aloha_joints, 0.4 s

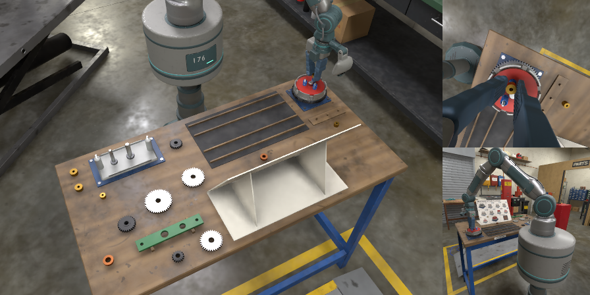R joints -29 45 94 0 40 115, 552 284 85, 0 0 -100, 100 6 0, 18. Torso joints 274. Base. Camera 1384 -624 1084, -55 32 -77, 52 86 -1
[-0.498, 0.792, 1.641, 0.004, 0.702, 2.010, 0.20, 0.274, 0.000, 0.000, 0.000]

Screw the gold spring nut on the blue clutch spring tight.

[-0.498, 0.790, 1.643, 0.003, 0.703, 2.010, 0.36, 0.274, 0.000, 0.000, 0.000]
